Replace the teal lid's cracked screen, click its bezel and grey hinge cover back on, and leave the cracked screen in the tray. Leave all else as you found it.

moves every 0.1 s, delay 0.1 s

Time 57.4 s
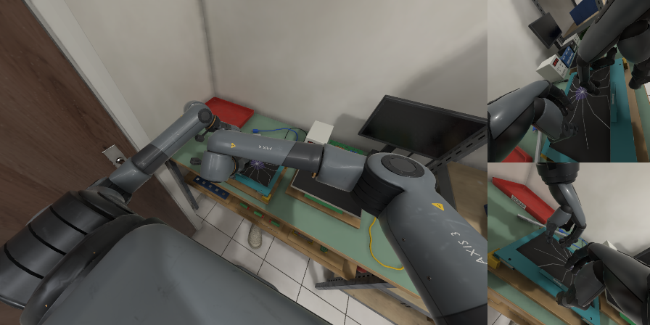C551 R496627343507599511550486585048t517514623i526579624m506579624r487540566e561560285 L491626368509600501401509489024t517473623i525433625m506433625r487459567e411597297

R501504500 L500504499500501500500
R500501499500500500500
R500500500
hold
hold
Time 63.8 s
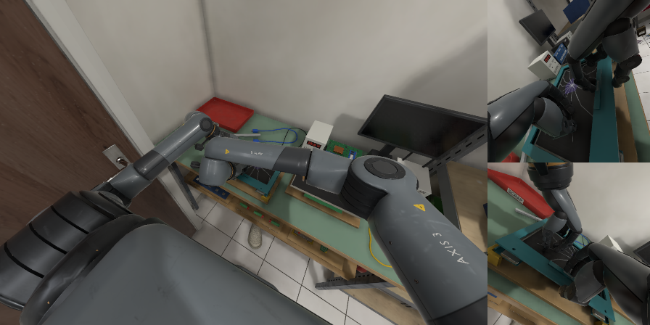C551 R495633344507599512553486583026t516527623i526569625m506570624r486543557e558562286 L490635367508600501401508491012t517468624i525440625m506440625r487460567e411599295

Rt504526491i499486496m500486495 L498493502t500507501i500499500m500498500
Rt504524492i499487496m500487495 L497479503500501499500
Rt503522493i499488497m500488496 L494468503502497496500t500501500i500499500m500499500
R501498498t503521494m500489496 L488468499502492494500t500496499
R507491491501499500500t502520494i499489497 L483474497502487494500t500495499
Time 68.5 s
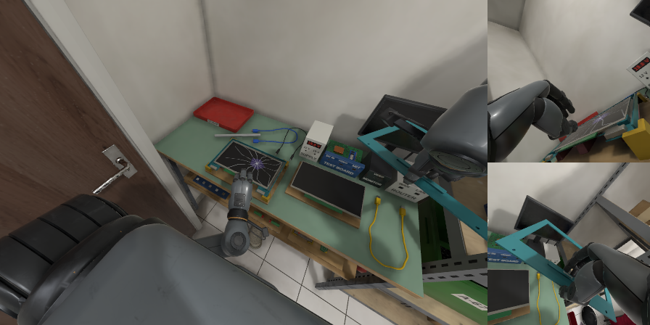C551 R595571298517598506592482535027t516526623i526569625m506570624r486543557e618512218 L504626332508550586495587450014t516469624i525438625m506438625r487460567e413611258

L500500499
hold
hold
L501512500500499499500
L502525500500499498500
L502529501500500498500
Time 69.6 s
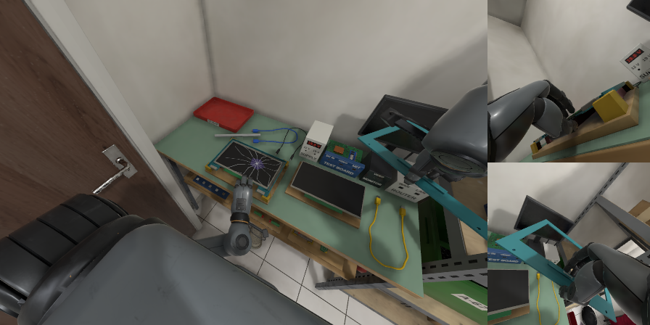C551 R595571298517598506592482535027t516526623i526569625m506570624r486543557e618512217 L506639336510549587499587451014t516469624i525438625m506438625r487460567e417614261

L500500506
L500500502
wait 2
Lt500495500i500505500m500505500
hold
Rt503517495 Lt500495500i500505500m500502500
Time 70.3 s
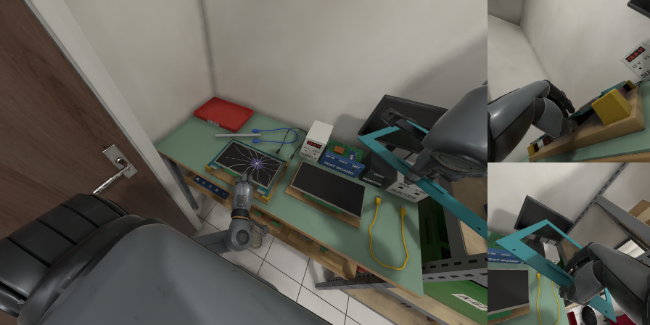C551 R595571298517598506592482535027t516526623i526569625m506570624r486543557e618512217 L506639338510549586499587450012t516468624i525439625m506439625r487460567e417614261

Lt500495500i500500499m500499500
Lt500495500i500499500
Lt501494498i500506499m500505498r500500499
Li499507498m500507497r500499498
Lt501493497i499509497m500508497r500500497
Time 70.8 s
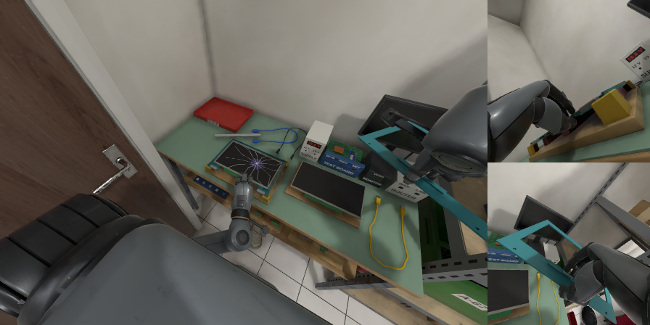C551 R595571298517598506592482535027t517526623i526569625m506570624r486543557e618512217 L506639338510549586499587450005t516462624i525441625m506440625r487460567e417614261

L499499500t502491497r500500497
L499498499t502490497m500507498r500500498
L498497497t502489496
L497496494t502487496i499507498m500507497
L496491494501500500500t502486495m500508497r500500499
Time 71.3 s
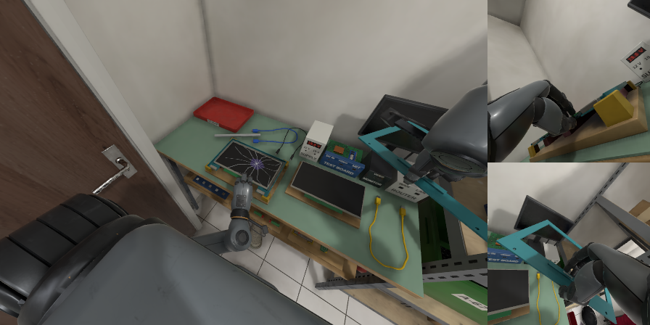C551 R595571298517598506592482535027t517526623i526569625m506570624r486543557e618512217 L505638337510549586499587451003t517463623i524444624m506442625r487460563e417614261

L497484496t502485495m500508496
R499499499 L499478501502500500500
L500472505502500499500t502484494i499507497m500508496r500499499
Rt501517496 L500468508503500499500
L499466510503499499500t502484494i499508497m500509496
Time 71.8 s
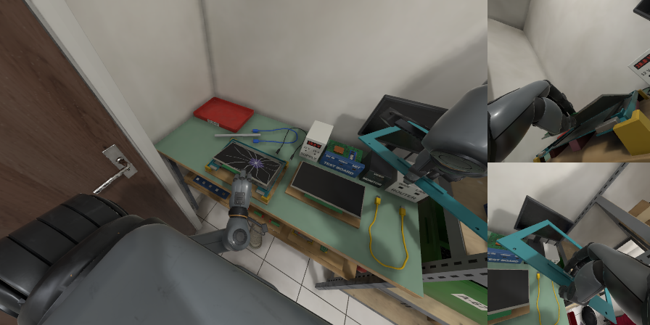C551 R595571298517598506592482535027t517526623i526569625m506570624r486543557e618512217 L504629337510547588499588453000t516460623i524446624m506443625r487459562e414612261

L500464513504499499500t503483493m500510495
L500463517504500500500
L500463520504500500500t504482493i499509497m500511495r500500499
L500465522504500499500i499510496m500512494
L500463520504500499500t504482492i499511495e503499516
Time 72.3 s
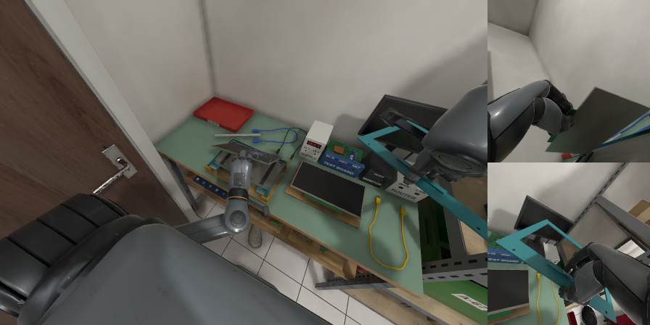C551 R595571298517598506592482535027t517526623i526569625m506570624r486543557e618512217 L504608346510540591500591459000t516458622i524445625m506444625r487459561e414612267

L499459514503499500500t503481492i499513495e503500514
L496459513
L493463517501499500500t503480491i499516493m500512493r500500499
R500499499 L490474526501499500500
L486489538501498500500t504478490i499517492m500513492
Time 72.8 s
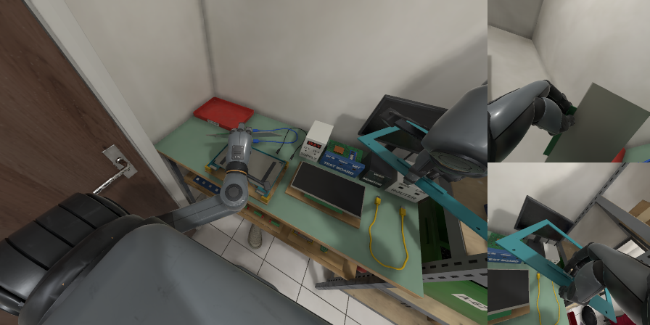C551 R595571298517598506592482535027t517526623i526569625m506570624r486543557e618512217 L503589355509538592501593462000t516458622i524444625m506445625r487459560e415612272

L484498546
L483501549501499501500t504477489m500514492r500499499
L483501548501499501500t504476488i499518492e497490522
L484501548e498490523
L483502549t505474487i498519491m500515491e500490522
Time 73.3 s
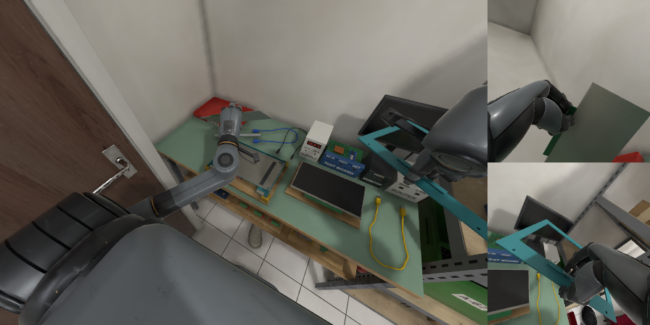C551 R595571298517598506592482535027t517526623i526569625m506570624r486543557e618512217 L495586379506537593500593463000t516457622i524444625m506445624r487458559e415609282

L484502548e501490521
L484502548t505473486i498520490m500516490r500500499e501489522
L483502549500501501500
L483503550500502501500t505472485i498521490m500517490
L484503550501503500500t505471484
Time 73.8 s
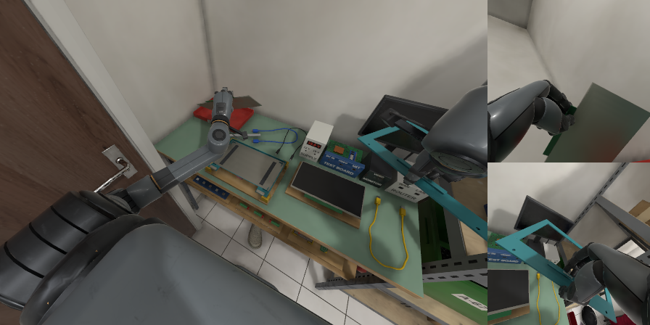C551 R595571298517598506592482535027t517526623i526569625m506570624r486543557e618512217 L485587408506538592499593462000t516457622i524444625m506445624r487458558e416602296

L484503550500503500500t506470484i498522489m500518489r500500499
L484503551500503501500
L485503551501504501500t506469482i498523488
L485504550500504500500
L485506549500504500500
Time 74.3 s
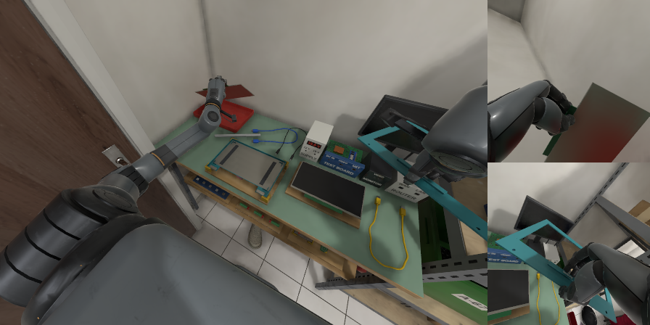C551 R595571298517598506592482535027t517526623i526569625m506570624r486543557e618512217 L478588434511537592497593463000t516457622i524444625m506445624r487458557e420595308

L486508547500504501500
L488513536
L492520520e518481519
L496519507500501500500e511488512
L497508502e504492506
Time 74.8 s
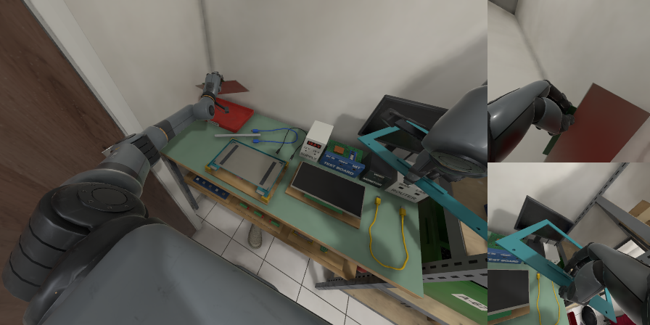C551 R595571298517598506592482535027t517526623i526569625m506570624r486543557e618512217 L472596455515538591494593463000t516457621i524444625m506445624r487458557e430579324

L498502500t506469483i498524488m500519488e501496502
hold
hold
hold
L507509499500499501500
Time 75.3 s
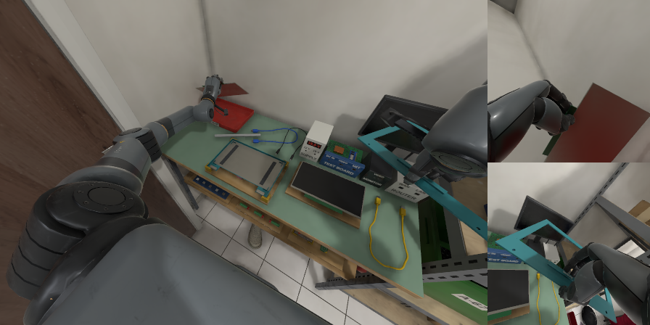C551 R595571298517598506592482535027t517526623i526569625m506570624r486543557e618512217 L471598456516538591494593463000t516457622i524444625m506445624r487458557e431578325

L512519498501498502500
L515523498501498503500
L513523497500498503500
L507524492496499502500
L500524486491500501500
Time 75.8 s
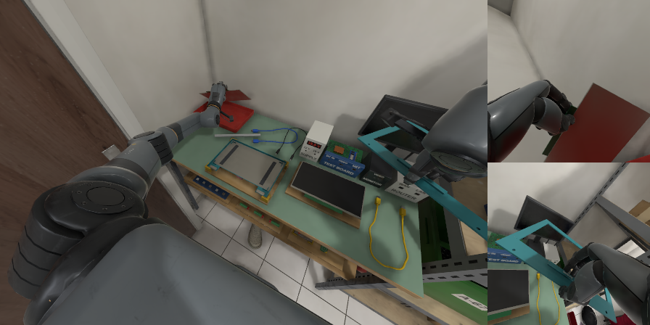C551 R595571298517598506592482535027t517526623i526569625m506570624r486543557e618512217 L477608455512539591492592462000t516457622i524444625m506445624r487458557e438583325

L494525484487501501500
L493526484485501501500
L496528487484500501500
L498529491484499501500
L500528494484498501500t508466481i498519490
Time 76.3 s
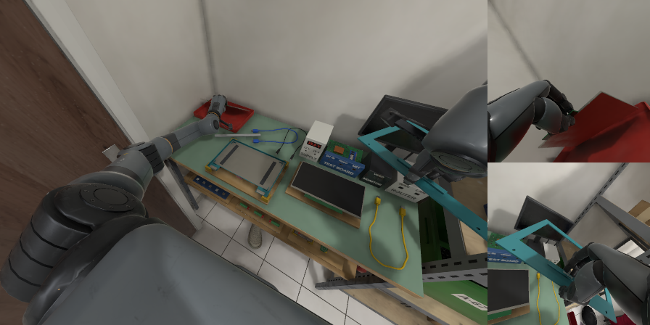C551 R595571298517598506592482535027t517526623i526569625m506570624r486543557e619512217 L475622448511559580490581442000t515459622i524447624m506445624r487458557e431587320

L501526496485498501500t509464479m500518489
L502523497486499500500
L501523499487499500500i499516492
L501523500488499500500t509459478m500518491
L502520501488499500500
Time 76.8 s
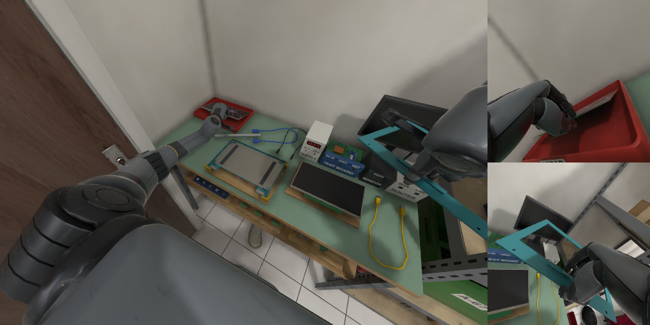C551 R595571298517598506592482535027t517526623i526569625m506570624r486543557e618512218 L476635445507577564490564424003t515466624i524449623m506444622r487458557e434593318

L500514502t509456477i499515492m500517492
L499508502
hold
hold
L500505503494499500500t507464485i499512495m500513495
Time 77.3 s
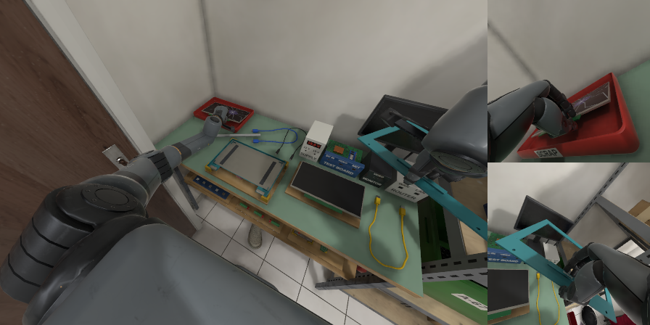C551 R595571298517598506592482535027t517526623i526569625m506570624r486543557e618512218 L476639445507581558490558419006t515469625i524448624m506444623r487458557e435593319

L500505503491499500500t502487497i500504499m500505499
L500505503489500501500t500500499i500499500m500499500
L500505503489500501500t500500499i500498500
L500503502491500501500t501500499i500497500m500497500
L501499501494499501500t501500500i500497500m500497500
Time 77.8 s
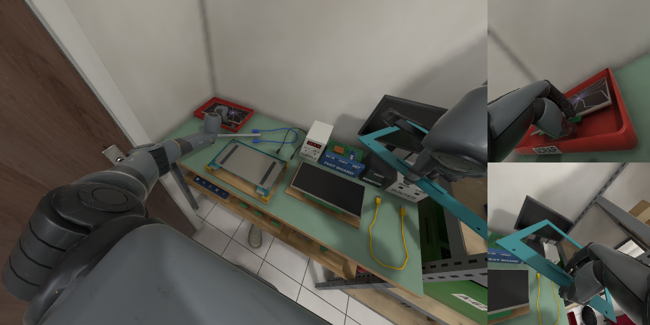C551 R595571298517598506592482535027t517526623i526569625m506570624r486543557e618512217 L476641444506588546490547412012t514473625i524447624m506443623r487458557e435586323

L501489499496499501500t501502499i501494500m500495500r500501501
L500476498498500500500t502499499i501493500m500496501r500501505
L499464497t503495499i500495501m500498502r500502506
L500458495r500501506
L505457489501501500500t501497500r500500505e476472500
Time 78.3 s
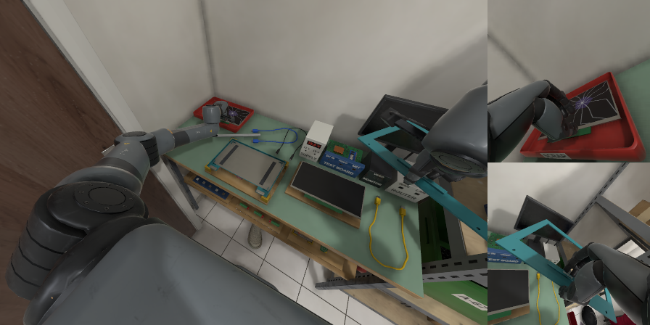C551 R595571298517598506592482535027t517526623i526569625m506570624r486543557e618512217 L476633443505590542490543410017t516472624i525439624m506438624r487459561e429579324

L511460481503503500500t500498500
L519473472505506500500r500500502
L526485465508508500500
L531495462510509499500
L532500460511511499500e488513486
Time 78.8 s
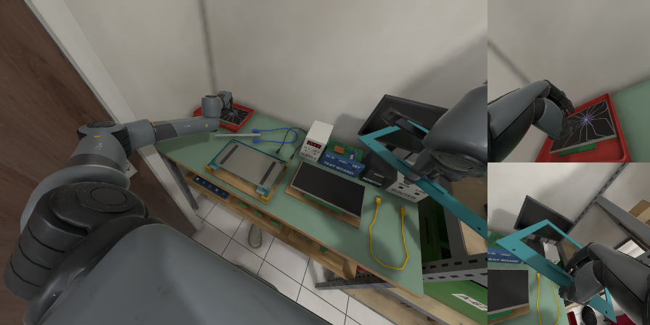C551 R595571298517598506592482535027t517526623i526569625m506570624r486543557e618512217 L484615431509587549483550415014t517469624i525439625m506438625r487460566e416570321

L534502459512513500500e490514486
L534502460512513500500
L534503460512514499500
L534502460513514499500e498521486
L533503460512513499500e500519488
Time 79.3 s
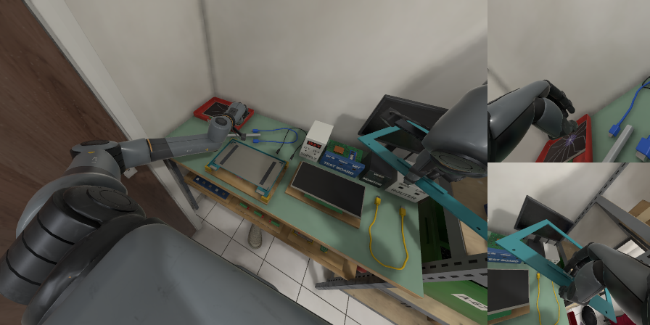C551 R595571298516598506592482535027t517526623i526569625m506570624r486543557e618512217 L502615410522574563465566434014t517469624i525439625m506438625r487460566e411579313

L534503460511513499500e502518489
L534503459511513499500e503516491
L534503459510512499500e505515493
L532503459508510499500e506514495
L532502459507508498500e508513496
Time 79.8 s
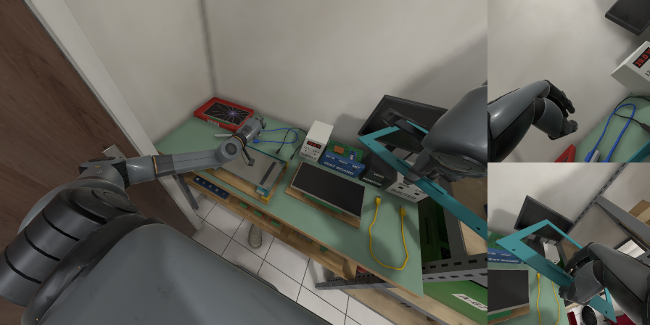C551 R595571298517598506592482535027t517526623i526569625m506570624r486543557e618512217 L523616386539559571453579461014t517469624i525439625m506438625r487460566e413590307

L530502459505506498500
L529502459503505498500
L527502460502502497500
L527501460500500497500
L526501460499499497500
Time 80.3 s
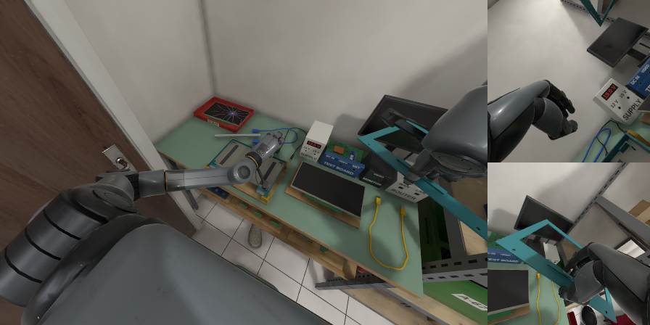C551 R595571298517598506592482535027t517526623i526569625m506570624r486543557e618512217 L537617366547552571453583470014t517469624i525439625m506438625r487460566e418597304

L524502460498497496500e520522487
L524502460496496496500
L524501460496495496500
L523502461496494496500
L523502461496494496500
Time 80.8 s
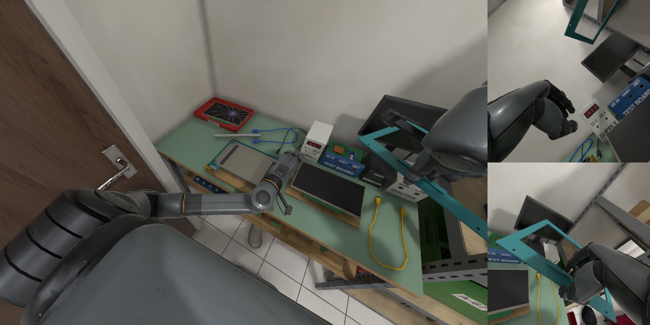C551 R595571298517598506592482535027t517526623i526569625m506570624r486543557e618512217 L551618344547552572461585464014t517469624i525439625m506438625r487460566e430610296

L523501461497495496500
L524501460498495496500e531515480
L524502460498496497500
L525503461499498497500
L523510465501499498500
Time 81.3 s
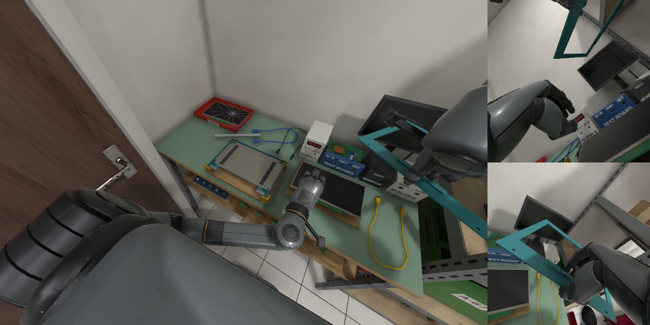C551 R595571298517598506592482535027t517526623i526569625m506570624r486543557e618512217 L565619320543552573472585455014t517469624i525439625m506438625r487460566e450621281

L519516471502500498500
L512520482
L506521492
L502514498
L500506499
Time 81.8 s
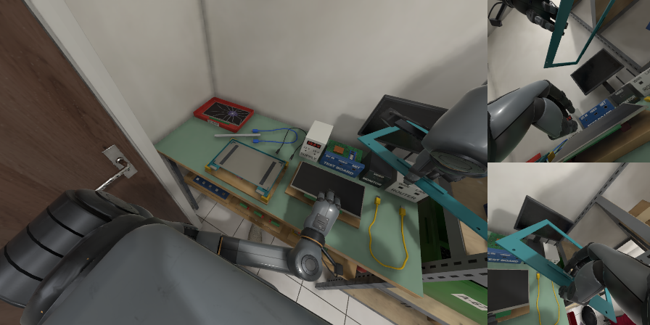C551 R595571298517598506592482535027t517526623i526569625m506570624r486543557e618512217 L572627309544550575475587457014t517469624i525439625m506438625r487460566e456622278

hold
hold
hold
L500511499
L501523498
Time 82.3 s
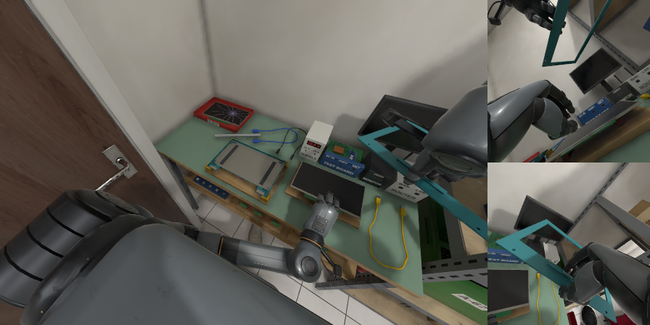C551 R595571298517598506592482535027t517526623i526569625m506570624r486543557e618512217 L572631309544550574475587457014t517469624i525439625m506438625r487460566e457622277

L502527498
L504524500
L505516504
L505507508500500500500
L505502510
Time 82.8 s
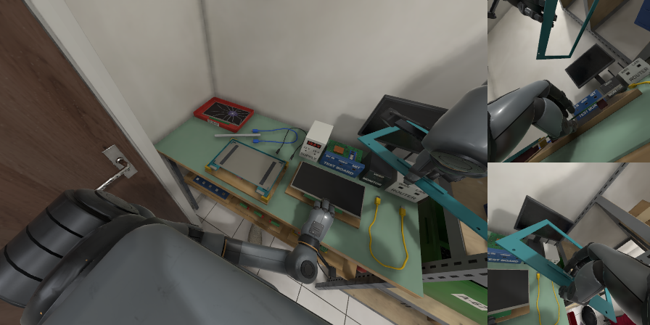C551 R595571298517598506592482535027t517526623i526569625m506570624r486543557e618512217 L574641310544550575475587457013t517468624i525439625m506438625r487460566e460622278

L505501510
L503501506
L501501502
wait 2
Lt500497500i500505500m500505500
hold
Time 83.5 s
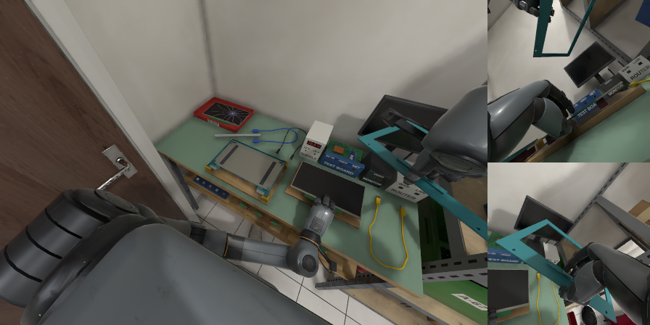C551 R595571298517598506592482535027t517526623i526569625m506570624r486543557e618512217 L576641313544550574475587457012t517467623i525439625m506438625r487460566e462621279

Lt500496500i499505500m500505500
Lt500496500i500504500m500503500
Lt501500500i500501499m500501499
Lt502486495i499508497m500508496r500500499
Lt504471486i499515493m500514492r500500497
Lt506462479i498520491m500520489
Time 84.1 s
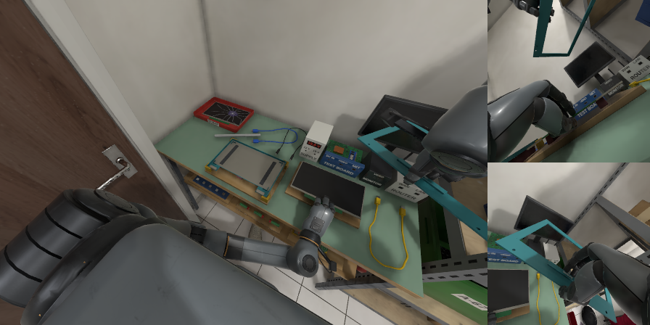C551 R595571298517598506592482535027t517526623i526569625m506570624r486543557e618512217 L576641313544550575475587457001t517462623i524446624m506443624r487460565e462621279

L500495500501500499500i499518491r500500497
L500487500t506463479m500520489r500500497
L501479501501500499500r500500497
L502473504502500499500r500500497
L504468507503500498500
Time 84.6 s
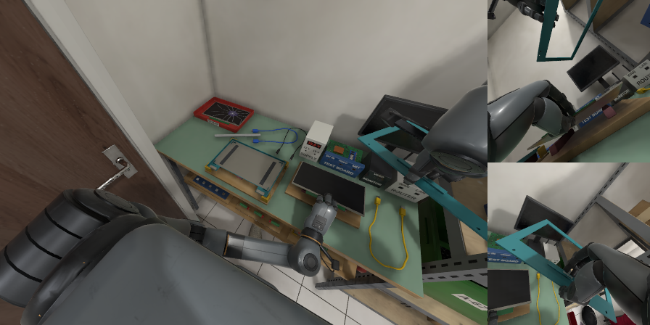C551 R595571298517598506592482535027t517526623i526569625m506570624r486543557e618512217 L576633314546546576477589461000t516460622i524447624m506446624r487460560e461621280

L506465511504500498500t506466480r500499497
L508464514504500498500
L509463517504500497500
L508461514503500497500t506469482i498519491r500499499
L504458507502500498500e506496510
